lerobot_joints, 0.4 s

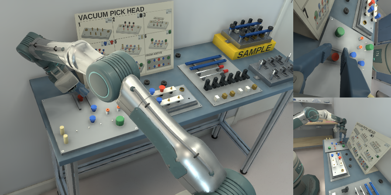R joints -19 60 51 -27 99 -70, 660 102 46, -28 -58 -77, -95 6 30, 31. Torso joints 104. Camera -151 403 824, 60 -44 -67, -51 -86 11
{"j1.pos": -19.3, "j2.pos": 60.2, "j3.pos": 50.5, "j4.pos": -27.1, "j5.pos": 98.5, "j6.pos": -69.8, "grip.pos": 34, "t1.pos": 104.3}

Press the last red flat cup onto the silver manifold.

{"j1.pos": -19.4, "j2.pos": 60.9, "j3.pos": 51.6, "j4.pos": -26.9, "j5.pos": 97.0, "j6.pos": -69.0, "grip.pos": 34, "t1.pos": 104.3}
